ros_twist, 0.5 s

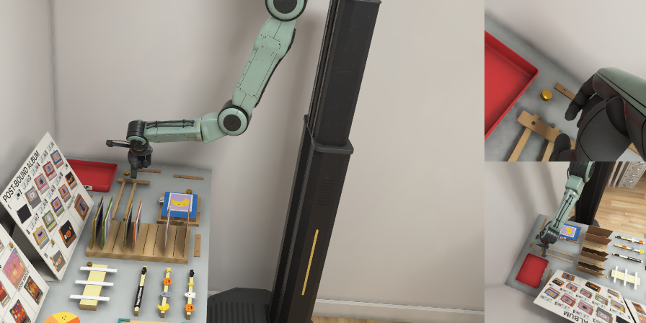R 512 -214 45, 0 0 -100, -5 -100 0, 13, tips 22 33 129, 23 78 130, 8 53 89, -13 48 80. Base. Camera 326 1595 1071, -10 -88 -46, -99 5 12

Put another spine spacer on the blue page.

twist: {linear: {x: 0.002, y: -0.001, z: -0.019}, angular: {x: 0.01, y: 0.01, z: 0.01}}
gripper: {position: 0.011}
thumb: {thumb_x: 0.001, thumb_y: 0.006, thumb_z: 0.002}
index: {index_x: 0.001, index_y: 0.005, index_z: 0.003}
middle: {middle_x: -0.001, middle_y: 0.000, middle_z: 0.000}
ring: {ring_x: -0.001, ring_y: 0.000, ring_z: 0.000}
cmd_vel: {linear: {x: 0.000, y: 0.000}, angular: {z: 0.000}}
